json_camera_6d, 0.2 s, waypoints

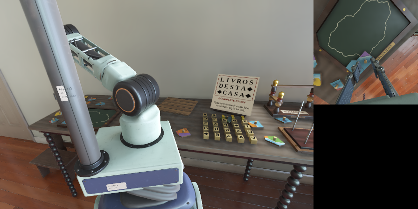R -537 73 938, 6 90 42, 67 28 -69, 38. Base. Camera 488, -7 -91 -42
{"arm": {"position": [-0.537, 0.073, 0.938], "rotation": [0.738, -0.327, 0.589, 0.671, 0.277, -0.687], "gripper": 0.038}, "base": [0.000, 0.000, 0.000]}

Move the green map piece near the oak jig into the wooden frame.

{"arm": {"position": [-0.513, 0.059, 0.925], "rotation": [0.730, -0.328, 0.599, 0.681, 0.276, -0.678], "gripper": 0.070}, "base": [0.000, 0.000, 0.000]}
